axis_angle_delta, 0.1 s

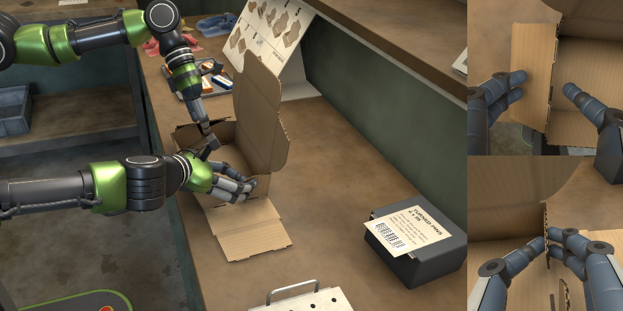R 535 -99 45, 87 -1 -49, 0 -100 1, 0, tips 0 -6 144, 12 10 147, -12 9 146. L 498 116 71, 24 2 -97, 4 -100 -1, 43, tips 0 29 145, 12 -28 146, -12 -33 147. Base. Camera 343 -656 554, 23 77 -60, 96 -29 0

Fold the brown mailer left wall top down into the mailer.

right position: 0.0 0.0 -0.1; rotation: 0.65 0.76 0.02 0.2; gripper: 0.0; thumb: 0.0 1.0 -0.5; index: 0.0 -0.9 -0.3; middle: 0.0 -1.1 -0.5
left position: -0.1 -0.1 -3.8; rotation: -1.00 0.03 0.01 0.3; gripper: 4.0; thumb: 0.0 0.0 0.1; index: 0.0 0.0 0.0; middle: 0.0 0.6 0.0
base: 0.0 0.0 0.0
